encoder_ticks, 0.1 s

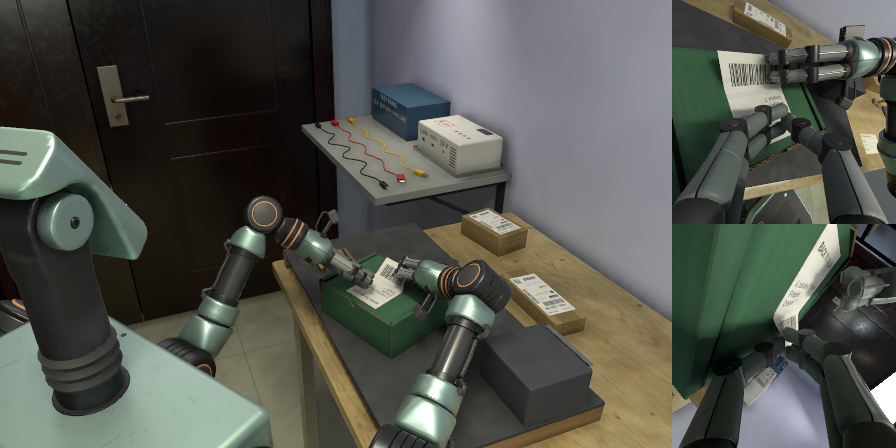R joints 48 -10 70 47 -78 -94, 713 30 151, 39 82 -41, -47 56 68, 0, tips 0 -7 145, 12 6 147, -12 5 146. L joints 41 2 96 49 -97 86, 640 83 165, 40 -72 -57, -58 -68 45, 0, tips 0 5 145, 12 -4 147, -12 -4 146. Torso joints 660. Base. Camera -116 -427 772, 70 53 -47, 59 -80 -3
2597,1940,2840,2583,1156,984,0,0,-7,145,12,6,147,-12,5,146,2511,2074,3135,2601,942,3024,0,0,5,145,12,-4,147,-12,-4,146,660,0,0,2048

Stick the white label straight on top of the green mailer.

2597,1939,2838,2583,1157,983,0,0,2,140,12,-5,142,-12,-4,142,2504,2066,3130,2592,949,3015,0,0,3,144,12,-2,146,-12,-3,146,660,0,0,2048
